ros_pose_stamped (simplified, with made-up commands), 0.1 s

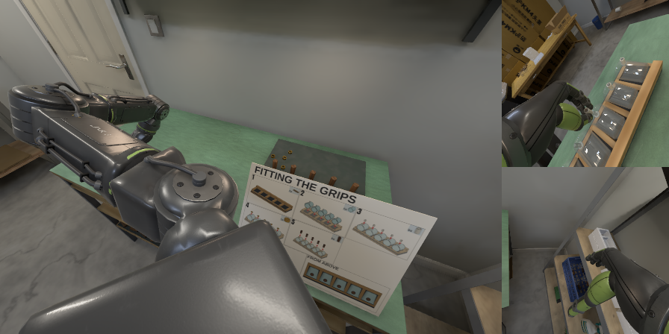R 505 -189 505, 0 0 -100, 100 0 0, 96, tips 15 -12 123, 21 106 124, 4 106 125, -13 107 122, -28 104 102. L -121 697 129, -6 -1 -100, 99 16 -6, 2, tips 14 -38 124, 25 -57 126, 6 -54 125, -10 -43 56, -22 -42 51. Base. Head 66 46. Camera 53 76 615, 28 63 -72, 91 -41 0
right_pose: {position: {x: 0.5049, y: -0.1892, z: 0.5054}, orientation: {x: -0.707, y: -0.707, z: 0.001, w: 0.000}}
right_gripper: {position: 0.0960}
right_thumb: {thumb_x: 0.0149, thumb_y: -0.0120, thumb_z: 0.1231}
right_index: {index_x: 0.0211, index_y: 0.1057, index_z: 0.1242}
right_middle: {middle_x: 0.0039, middle_y: 0.1063, middle_z: 0.1253}
right_ring: {ring_x: -0.0125, ring_y: 0.1067, ring_z: 0.1216}
right_little: {little_x: -0.0281, little_y: 0.1044, little_z: 0.1022}
left_pose: {position: {x: -0.1208, y: 0.6975, z: 0.1285}, orientation: {x: -0.647, y: -0.762, z: 0.022, w: 0.020}}
left_gripper: {position: 0.0021}
left_thumb: {thumb_x: 0.0144, thumb_y: -0.0384, thumb_z: 0.1243}
left_index: {index_x: 0.0245, index_y: -0.0571, index_z: 0.1259}
left_middle: {middle_x: 0.0059, middle_y: -0.0539, middle_z: 0.1252}
left_ring: {ring_x: -0.0103, ring_y: -0.0431, ring_z: 0.0558}
left_little: {little_x: -0.0218, little_y: -0.0416, little_z: 0.0511}
base: {forward: 0.0000, left: 0.0000, turn_left: 0.000}
head: {pan: 1.152, tilt: 0.804}

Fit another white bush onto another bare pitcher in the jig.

right_pose: {position: {x: 0.5050, y: -0.1889, z: 0.5053}, orientation: {x: -0.707, y: -0.707, z: 0.001, w: 0.000}}
left_pose: {position: {x: -0.1216, y: 0.6982, z: 0.1272}, orientation: {x: -0.647, y: -0.762, z: 0.022, w: 0.019}}
left_gripper: {position: 0.0000}
left_thumb: {thumb_x: 0.0168, thumb_y: -0.0473, thumb_z: 0.1214}
left_index: {index_x: 0.0224, index_y: -0.0486, index_z: 0.1232}
left_middle: {middle_x: 0.0059, middle_y: -0.0526, middle_z: 0.1247}
left_ring: {ring_x: -0.0107, ring_y: -0.0426, ring_z: 0.0560}
left_little: {little_x: -0.0211, little_y: -0.0408, little_z: 0.0521}
base: {forward: 0.0001, left: 0.0000, turn_left: 0.000}
head: {pan: 1.150, tilt: 0.803}
